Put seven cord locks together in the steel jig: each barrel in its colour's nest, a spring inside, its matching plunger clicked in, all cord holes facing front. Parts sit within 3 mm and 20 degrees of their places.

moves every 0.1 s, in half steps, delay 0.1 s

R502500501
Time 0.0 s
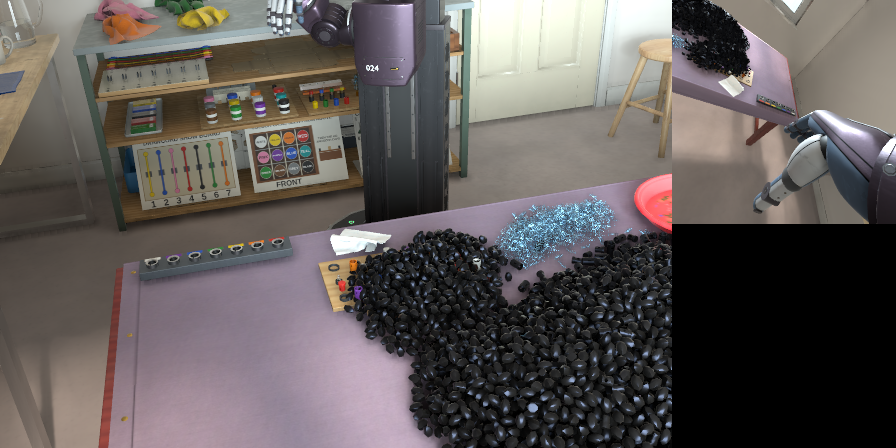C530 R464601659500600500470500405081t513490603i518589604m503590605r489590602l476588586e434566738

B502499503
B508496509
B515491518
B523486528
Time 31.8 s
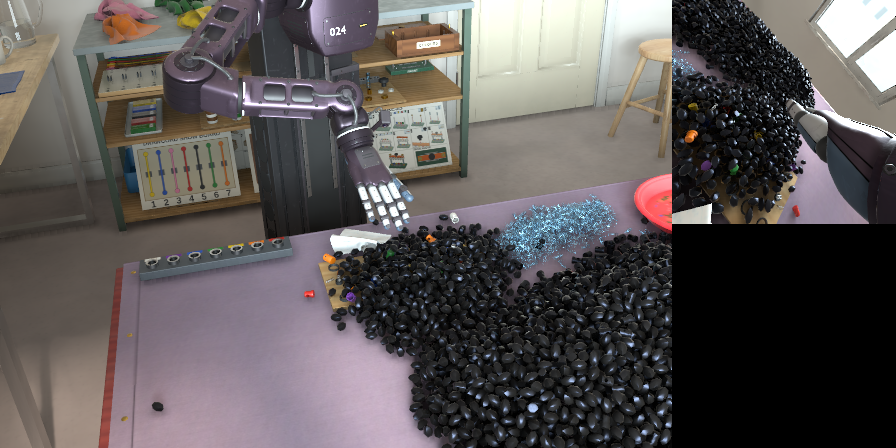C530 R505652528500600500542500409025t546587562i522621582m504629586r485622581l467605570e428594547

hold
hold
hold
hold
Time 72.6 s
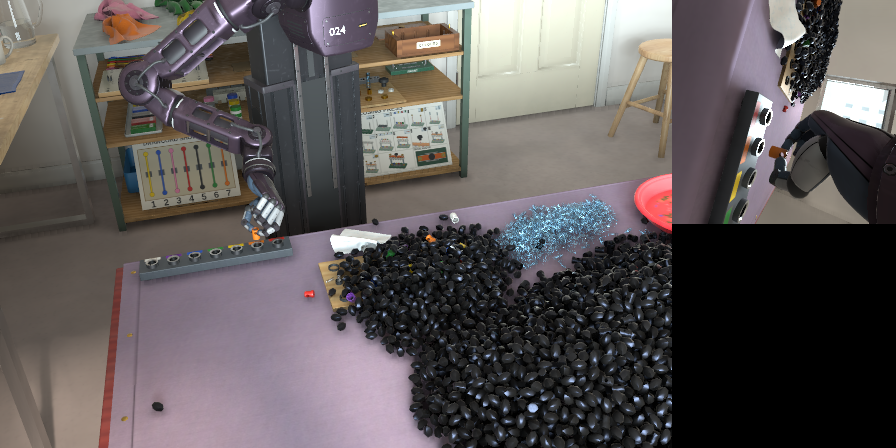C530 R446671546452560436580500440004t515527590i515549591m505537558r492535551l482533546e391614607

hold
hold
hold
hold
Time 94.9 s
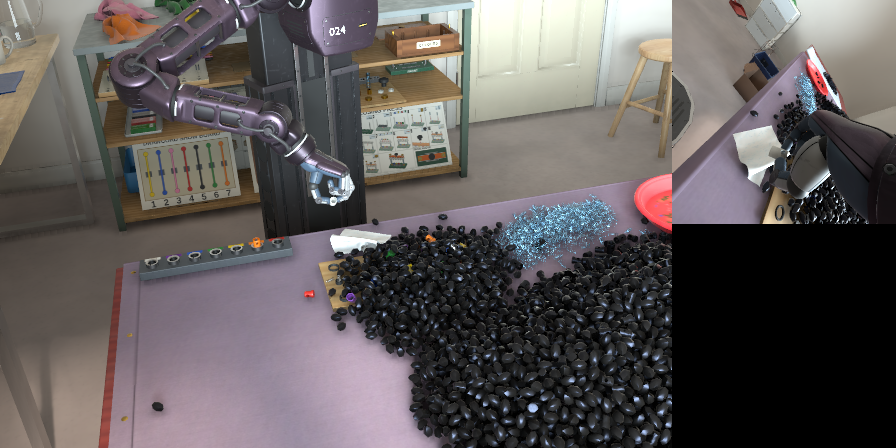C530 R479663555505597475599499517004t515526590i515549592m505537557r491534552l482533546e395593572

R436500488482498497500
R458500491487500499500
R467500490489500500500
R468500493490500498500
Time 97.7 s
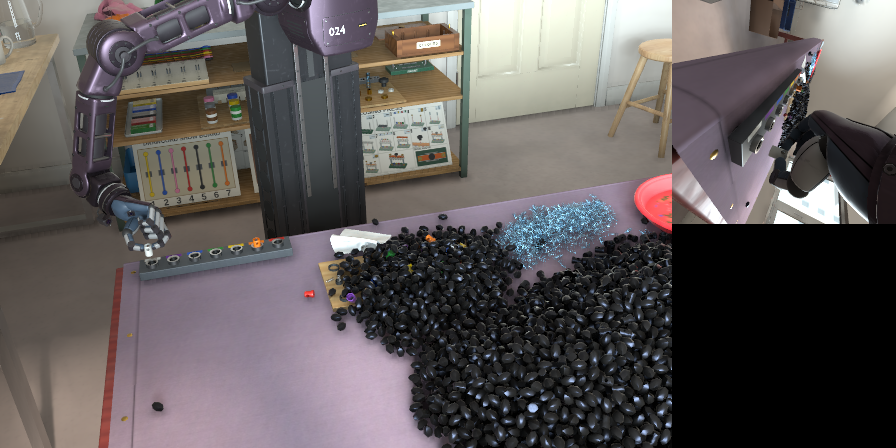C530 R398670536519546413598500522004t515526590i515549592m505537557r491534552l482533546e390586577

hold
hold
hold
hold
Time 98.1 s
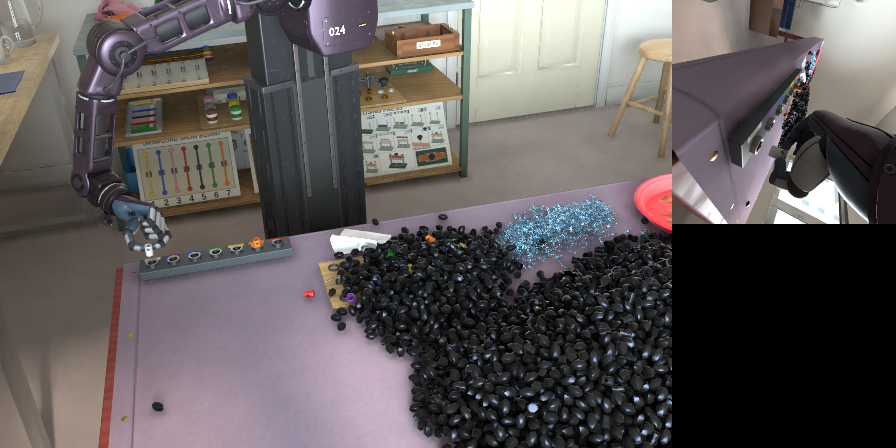C530 R398670536519546413598500521004t515526590i515549592m505537557r491534552l482533546e390586577

hold
hold
hold
hold
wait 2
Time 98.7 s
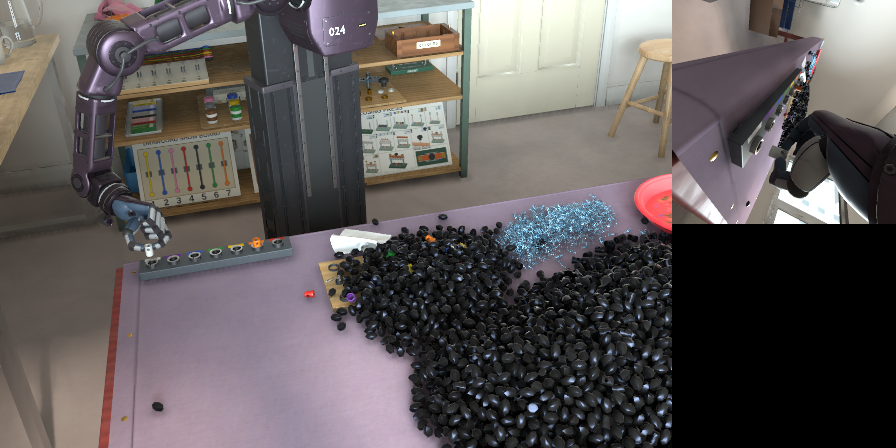C530 R398670536519546413598500521004t515526590i515549592m505537557r491534552l482533546e390586577

R503506497500508500500
R504512495500514500500
R503516497500512500500
R503516499
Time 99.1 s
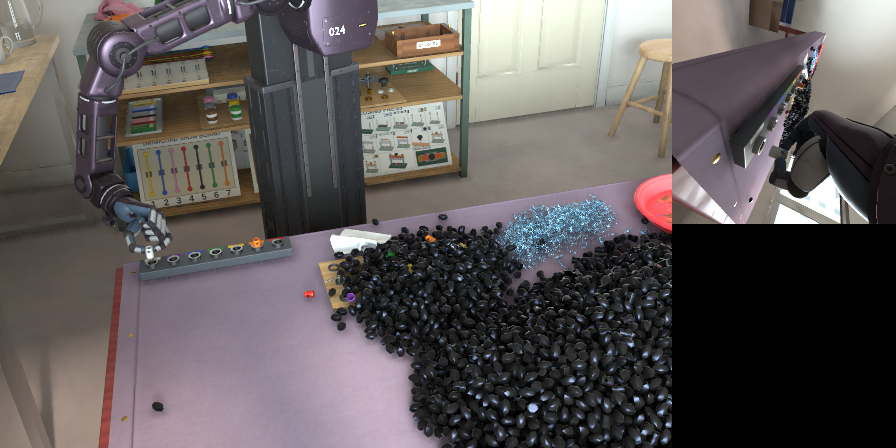C530 R398672535514546412599500515004t515526590i515549592m505537557r491534552l482533546e390587577

R502512501
R502508501
R502506501
R503506499
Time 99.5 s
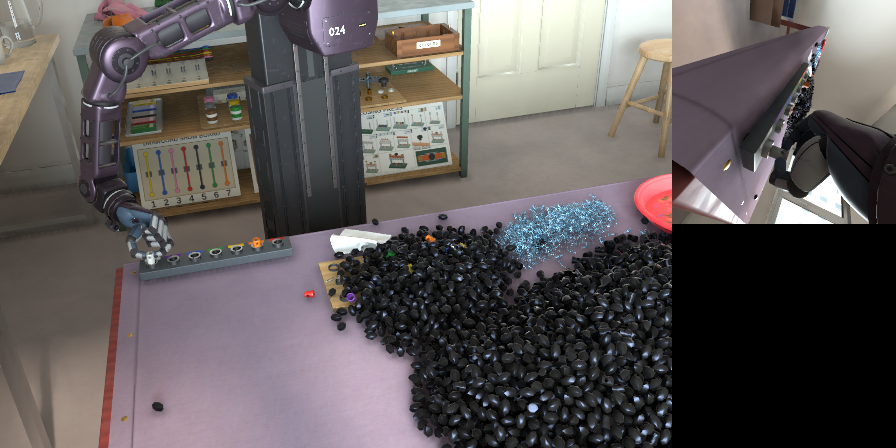C530 R398674535513546412599500514004t515526590i515549592m505537557r491534552l482533546e391590577

R503506499
R502506501
R502504501
Rt500502499
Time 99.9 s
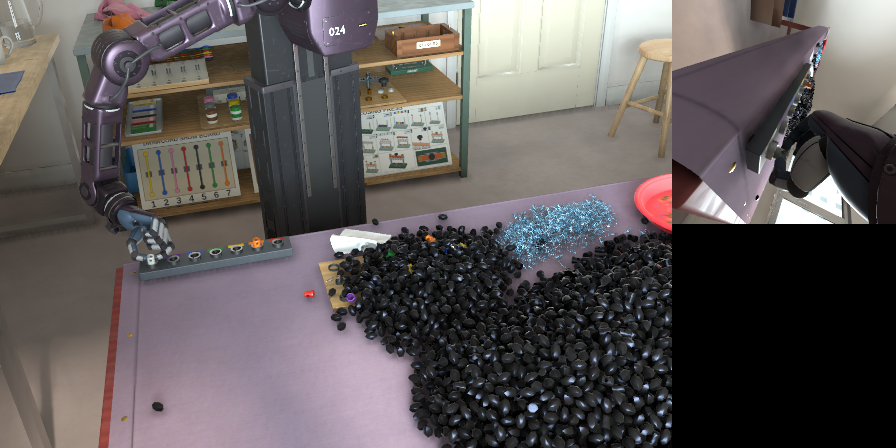C530 R398676535513546412599500515004t515526590i515549592m505537557r491534552l482533546e391591577

Rt500501500i500499500
Rt500499500i500501500
Rt500497500i500503500
Rt500495500i500505499
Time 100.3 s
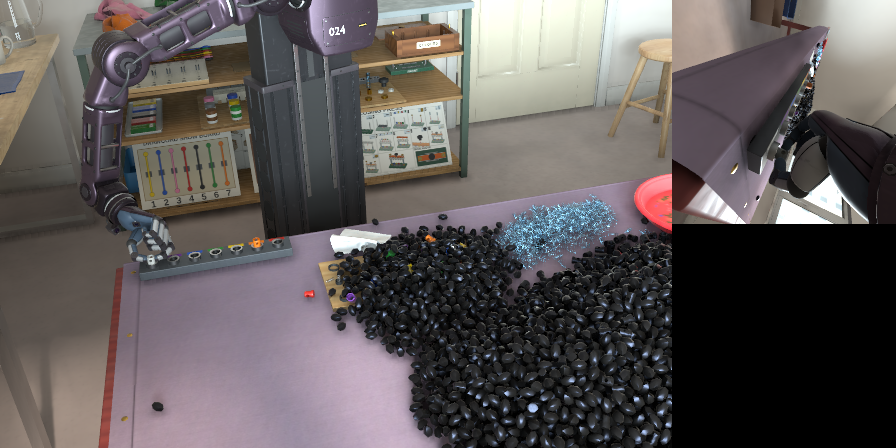C530 R398676535513546412599500514005t515526591i515550592m505537557r491534552l482533546e391591577

hold
Rt500499500i499504500m500500502r500500501l500500501
Rm500500503r500500502
Rm500500504r500499502l501499502
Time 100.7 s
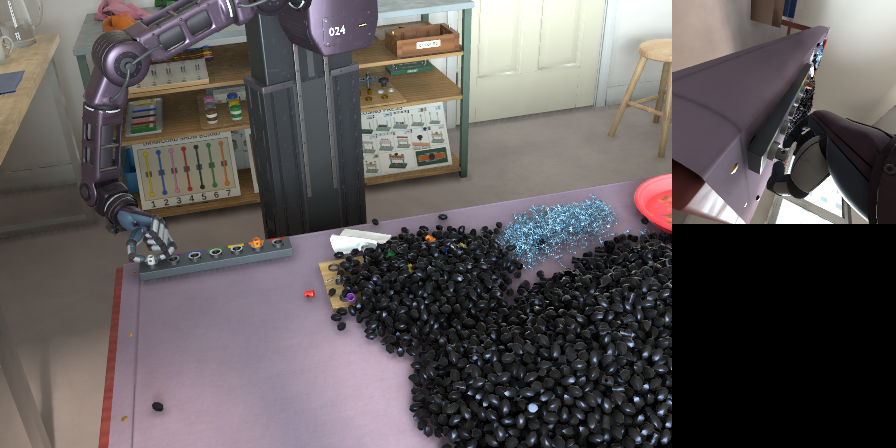C530 R398676535513546412599500514011t515522590i515555591m505536558r491534552l482533547e391591577

Rr500500502l501499502
Rr500500502l500500501
Rm500500501l500500501
Rl500500501
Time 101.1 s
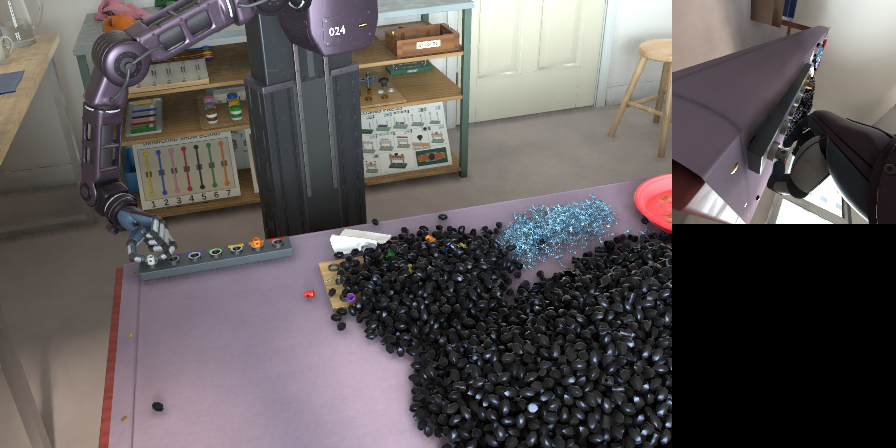C530 R398676535513546412599500514011t515523590i514556591m505536562r492534555l482533549e391591577

hold
hold
hold
hold
R503498499
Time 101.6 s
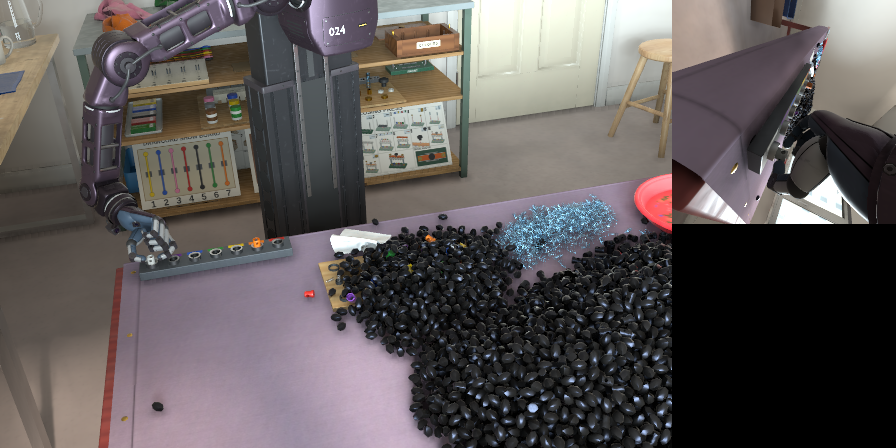C530 R398676535513546412599500514011t515523590i514556591m505536562r492534555l482532550e391591577

hold
hold
hold
hold
hold
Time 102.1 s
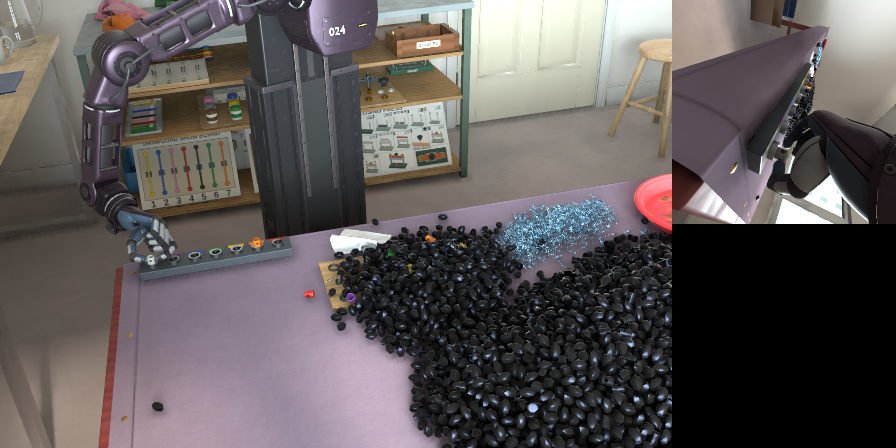C530 R398676535513546412599500514011t515523590i514556591m505536562r492534555l482532550e391591577

hold
hold
hold
hold
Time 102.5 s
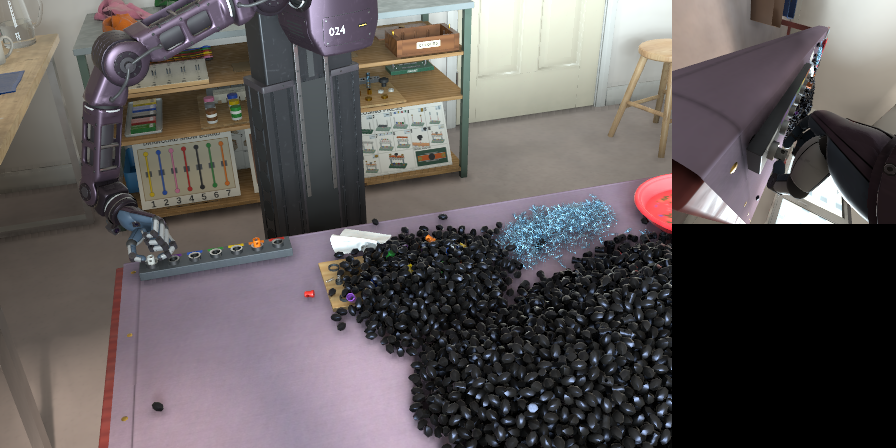C530 R398676535513546412599500514011t515523590i514556591m505536562r492534555l482532550e391591577

hold
hold
hold
hold
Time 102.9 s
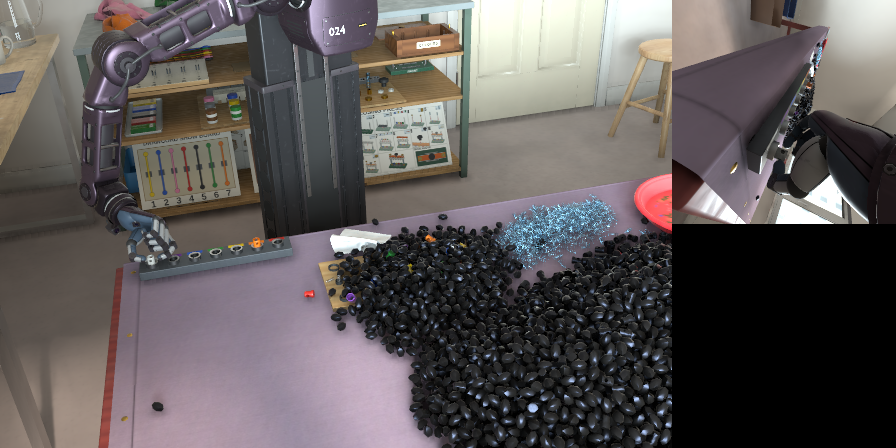C530 R398676535513546412599500514011t515523590i514556591m505536562r492534555l482532550e391591577

hold
hold
hold
hold
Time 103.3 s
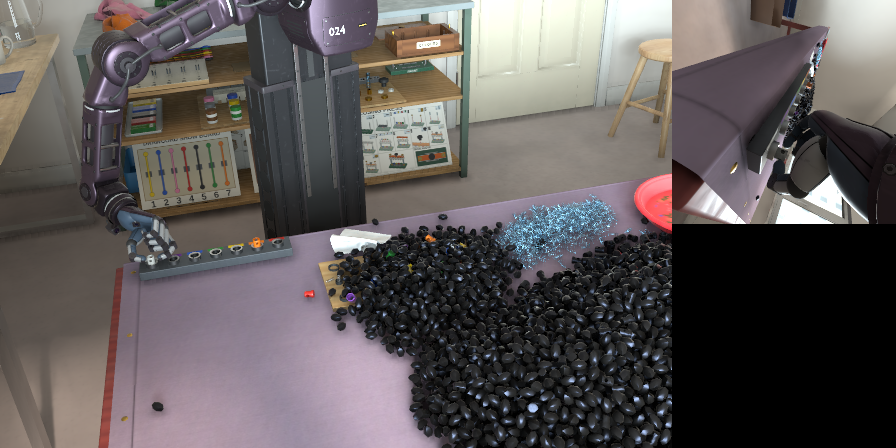C530 R398676535513546412599500514011t515523590i514556591m505536562r492534555l482532550e391591577

hold
hold
hold
hold
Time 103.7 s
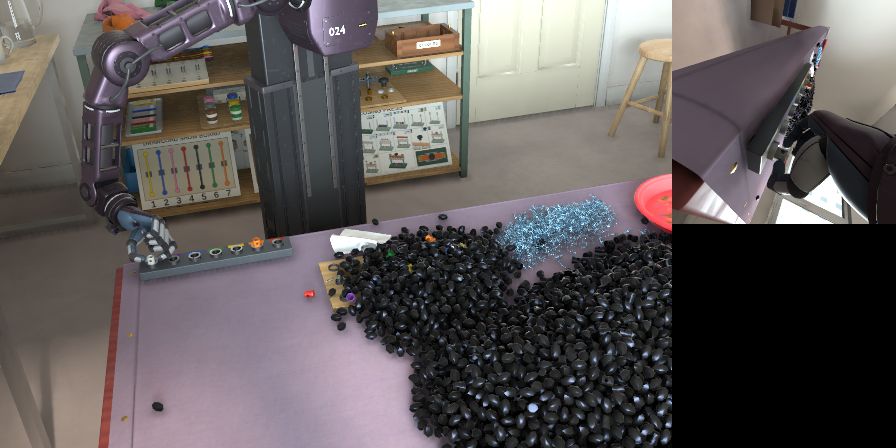C530 R398676535513546412599500514011t515523590i514556591m505536562r492534555l482532550e391591577

hold
hold
hold
hold
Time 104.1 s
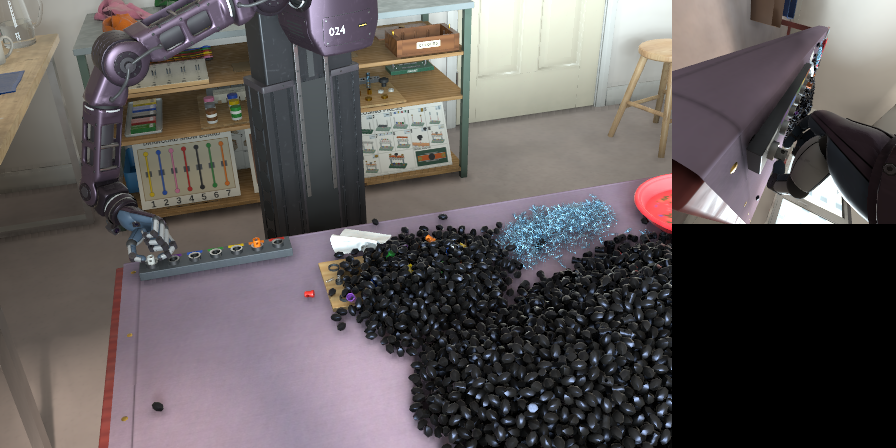C530 R398676535513546412599500514011t515523590i514556591m505536562r492534555l482532550e391591577

hold
hold
hold
hold
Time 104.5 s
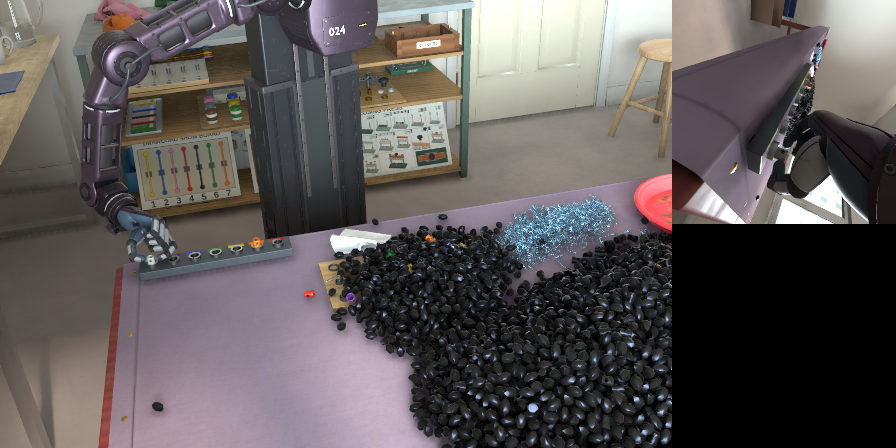C530 R398676535513546412599500514011t515523590i514556591m505536562r492534555l482532550e391591577

hold
hold
R502492501
R502484501
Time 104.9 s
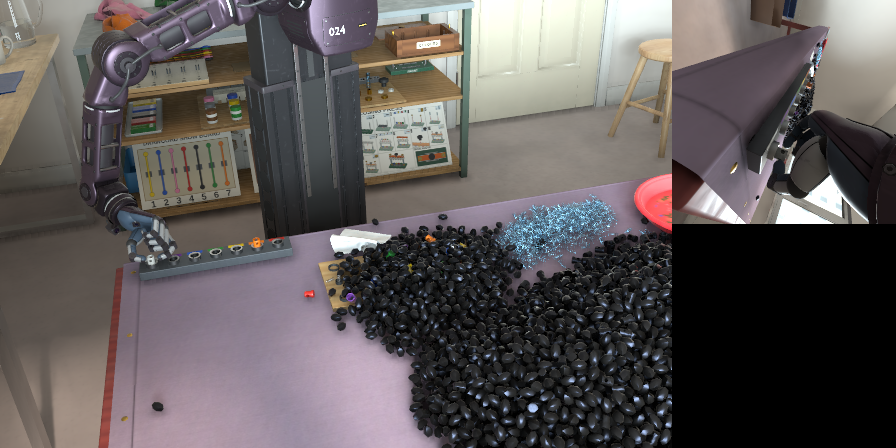C530 R398675535513546412599500514011t515523590i514556591m505536562r492534555l482532550e391591577

R502474501
R505466498t500504500i500497500
R513456490502498501500t500503499i500498499m500500499
R525450476508500501500t500503500i500497500m500500501
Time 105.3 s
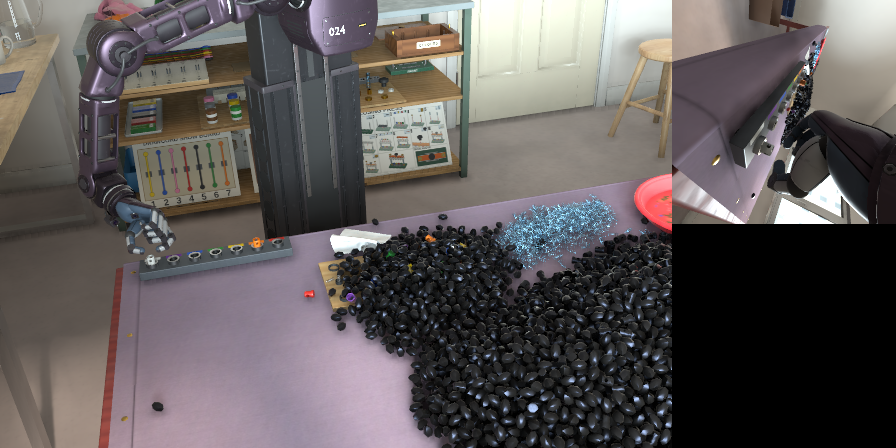C530 R399669534513546412599500515008t515525590i515554591m505536562r492534555l482532550e390583576

R548458453515504500500t500501499i500498499m499500500
R572472433520508498500t500501501i500499501m500500501
R580484423526514496500t500501500i500498500m500500499
R578488424529520493500t500499501i500501501m500501500
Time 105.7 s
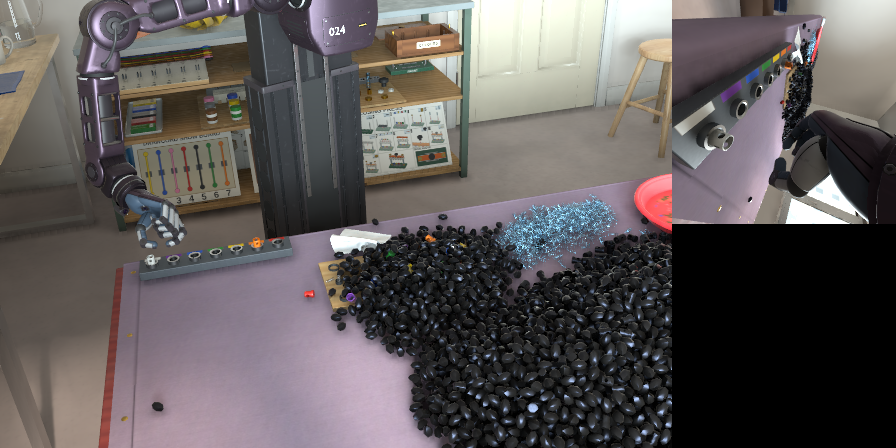C530 R411663522509557419600498509006t515526590i515553592m505536562r492534555l482532550e390574574

R572492433528524490500t500501499i500498499m500500499r500500499l500501500
R564494442529526488500t500500501i500501500m500500501r500500501
R559496449527528488500t500501500
R552496455524530489500r500500501
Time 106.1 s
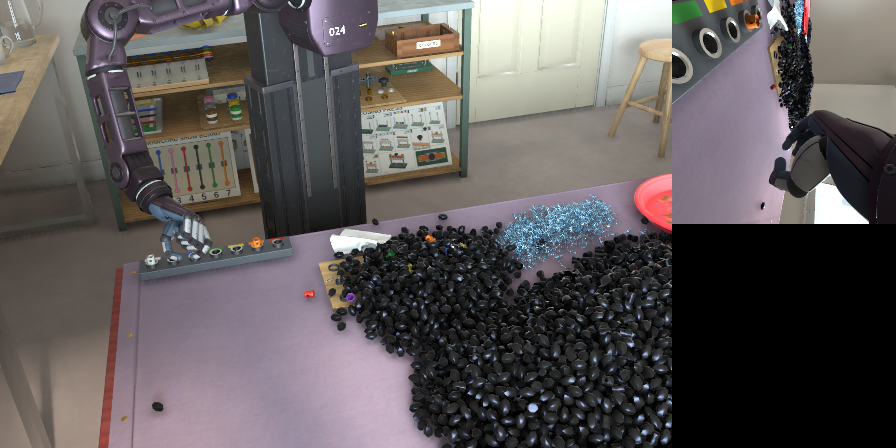C530 R424663510500572431599490489006t515527591i515553591m505536562r492534556l482533550e391574573

R550496458524530489500
R548498459523530488500i500499500
R544498462520530489500
R541498465520530489500t500499500
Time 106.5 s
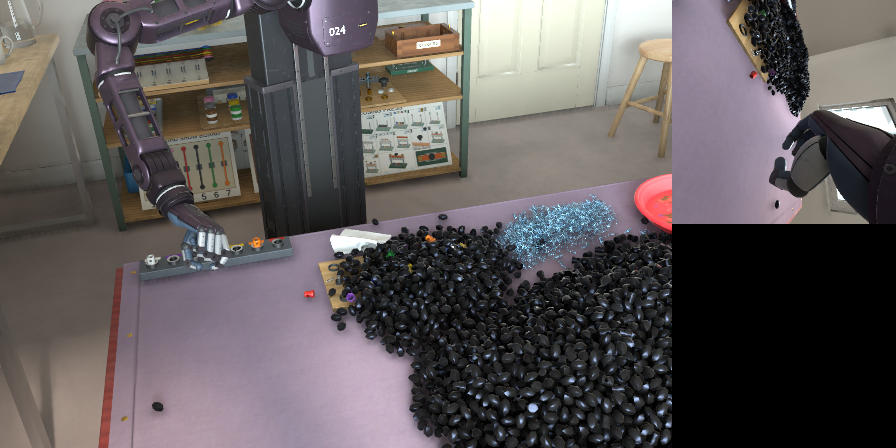C530 R433663501493583444593486466005t515527590i515553592m505536562r492534556l482533550e393579571

R535496474517524490500
R530496480514520493500
R529498484511518494500
R529496482511520494500
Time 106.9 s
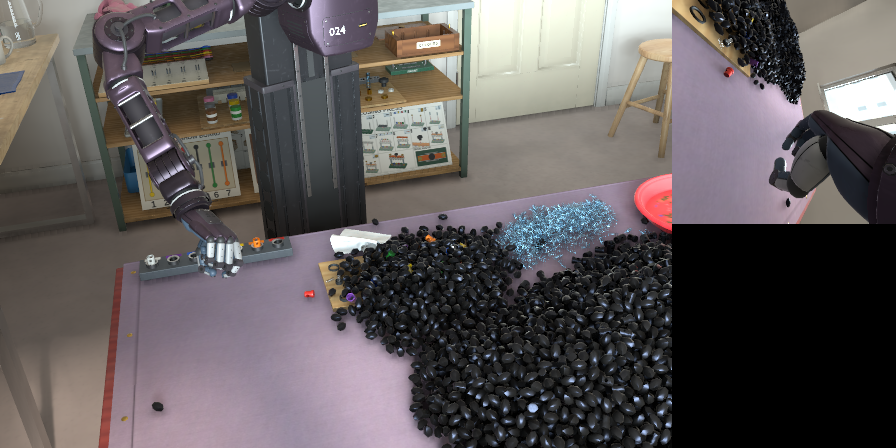C530 R438663497491589455586484451006t515526590i515552592m505536562r492534556l482533550e395582568

R533496479514524493500
R535496474517528490500
R539498471519532491500
R541496470520534489500
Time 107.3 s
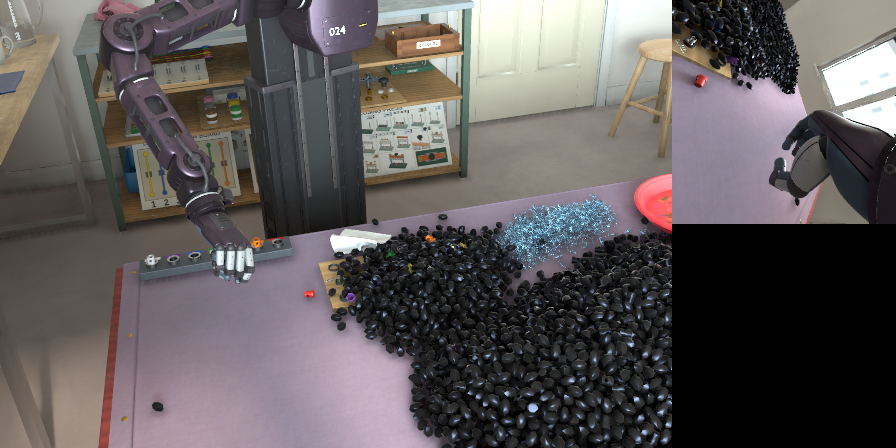C530 R446663491489595469572486432006t515526590i515552592m505536562r492534556l482533550e402581561

R542496472518534488500
R544498473518534488500
R544498473517534490500
R547498472515536489500
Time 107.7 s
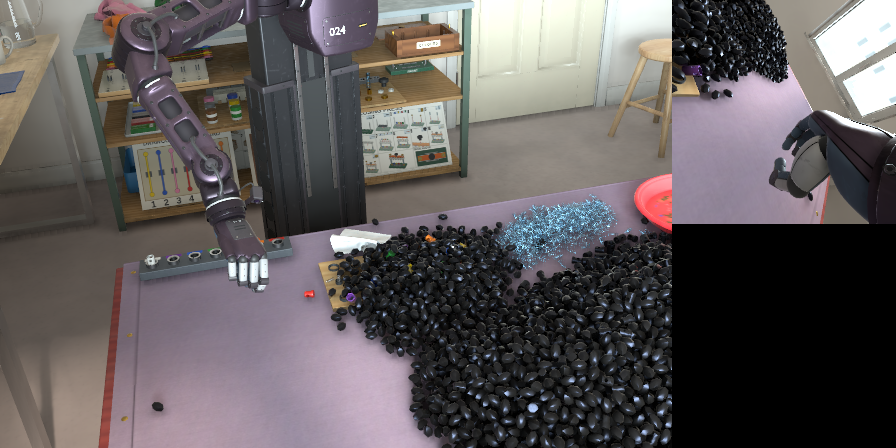C530 R454663486491598482555490417006t515526590i515552592m505536562r492534556l482533550e411580553

R550498475515536489500
R554498475515536489500
R563498475513536490500
R573498477513534490500
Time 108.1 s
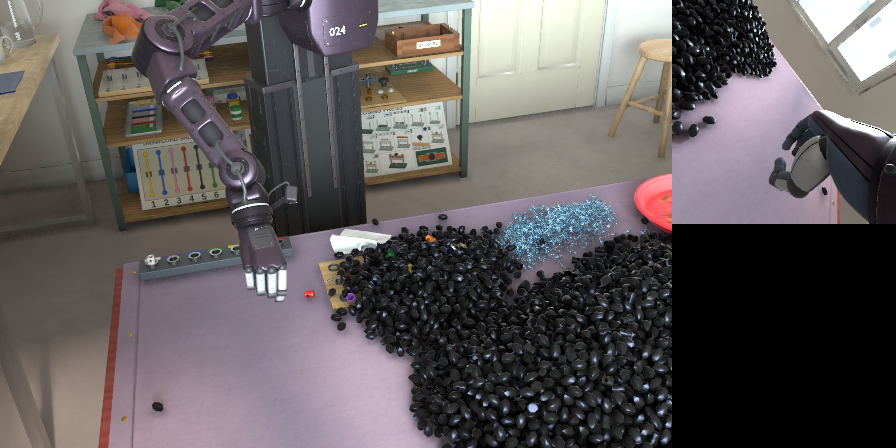C530 R465663481496600494532496405006t515526590i515552592m505536562r492534556l482533550e422580546

R590498482509528493500
R603498487506516496500
R607498500500496500500e575508482
R595498512494476504500e557502487
